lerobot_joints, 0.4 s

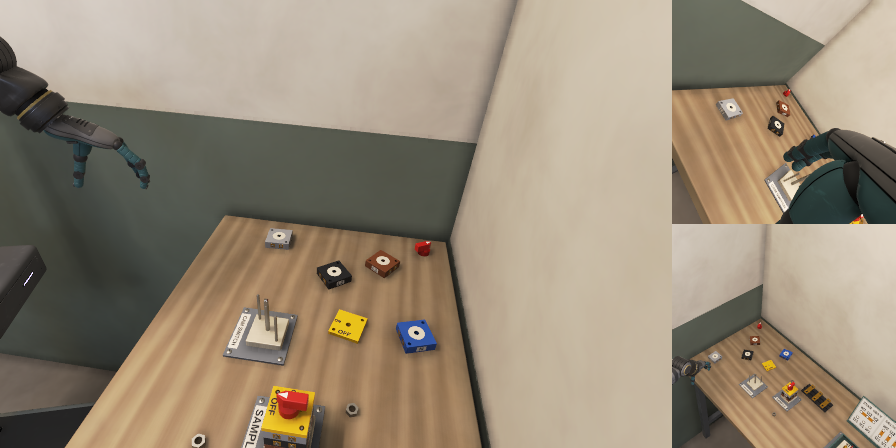R joints -2 -16 -1 111 -1 48 2, 439 18 1088, 0 0 -100, 100 0 0, 81, tips 13 -10 103, 18 89 104, 3 90 105. Torso joints 488. Base. Camera 689 -582 1402, 17 80 -57, 98 -17 6
{"j1.pos": -2.0, "j2.pos": -16.0, "j3.pos": -0.9, "j4.pos": 111.0, "j5.pos": -1.2, "j6.pos": 48.0, "j7.pos": 1.5, "grip.pos": 100, "thumb_x.pos": 12.6, "thumb_y.pos": -10.3, "thumb_z.pos": 103.3, "index_x.pos": 17.8, "index_y.pos": 89.0, "index_z.pos": 104.3, "middle_x.pos": 3.4, "middle_y.pos": 89.6, "middle_z.pos": 105.3, "t1.pos": 487.8, "forward.pos": 0.0, "left.pos": 0.0, "turn_left.pos": 0.0}

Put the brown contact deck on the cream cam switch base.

{"j1.pos": -1.9, "j2.pos": -16.1, "j3.pos": -0.9, "j4.pos": 110.9, "j5.pos": -1.1, "j6.pos": 48.2, "j7.pos": 1.4, "grip.pos": 100, "thumb_x.pos": 12.6, "thumb_y.pos": -10.3, "thumb_z.pos": 103.3, "index_x.pos": 17.8, "index_y.pos": 89.0, "index_z.pos": 104.3, "middle_x.pos": 3.4, "middle_y.pos": 89.6, "middle_z.pos": 105.3, "t1.pos": 444.7, "forward.pos": 0.0, "left.pos": 0.0, "turn_left.pos": 0.0}
